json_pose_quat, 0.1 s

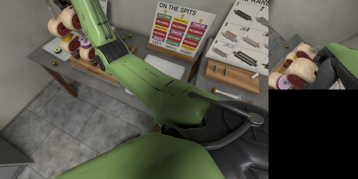R 684 2 398, 17 -19 -97, 76 64 1, 48, tips 15 15 124, 21 77 125, 4 77 125, -11 77 121. Base. Camera 112 -26 654, 45 -20 -87, -40 -92 0
{"arm": {"position": [0.684, 0.002, 0.398], "rotation": [0.118, 0.419, 0.899, -0.048], "gripper": 0.048, "thumb": [0.015, 0.015, 0.124], "index": [0.021, 0.077, 0.125], "middle": [0.004, 0.077, 0.125], "ring": [-0.011, 0.077, 0.121]}, "base": [0.000, 0.000, 0.000]}

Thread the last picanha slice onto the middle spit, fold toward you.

{"arm": {"position": [0.683, 0.003, 0.368], "rotation": [0.118, 0.411, 0.903, -0.047], "gripper": 0.033, "thumb": [0.015, 0.027, 0.123], "index": [0.021, 0.070, 0.124], "middle": [0.004, 0.073, 0.124], "ring": [-0.012, 0.076, 0.122]}}
